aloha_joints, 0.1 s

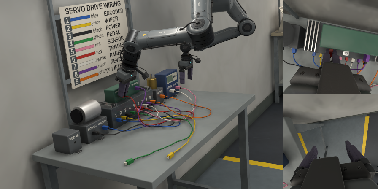R joints -39 4 -6 121 12 -76 13, 222 -239 847, 9 -2 -100, -29 -96 -1, 94. L joints -19 54 10 108 -63 -29 65, 401 430 962, 39 -13 -91, -32 -95 0, 11. Torso joints 578. Base. Camera -198 2014 1411, 29 -92 -27, -96 -27 -11
[-0.325, 0.939, 0.178, 1.890, -1.100, -0.500, 1.140, 0.11, -0.679, 0.068, -0.113, 2.109, 0.205, -1.332, 0.228, 1.00, 0.578, 0.000, 0.000, 0.000]

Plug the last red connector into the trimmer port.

[-0.326, 0.941, 0.179, 1.893, -1.106, -0.500, 1.145, 0.27, -0.678, 0.068, -0.112, 2.108, 0.204, -1.332, 0.227, 1.00, 0.578, 0.000, 0.000, 0.000]
